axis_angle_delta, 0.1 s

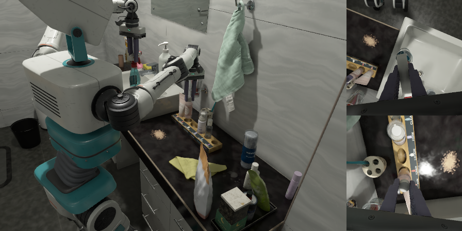R 631 -72 166, 0 0 -100, -82 57 0, 25. L 488 200 353, -1 0 -100, -19 98 0, 21. Base. Camera -342 -742 778, 67 53 -52, 64 -77 3

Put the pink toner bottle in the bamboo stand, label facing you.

right position: 0.0 -0.1 -2.0; gripper: 2.1
left position: 0.0 0.0 0.1; gripper: 1.7
base: 0.0 0.0 0.0
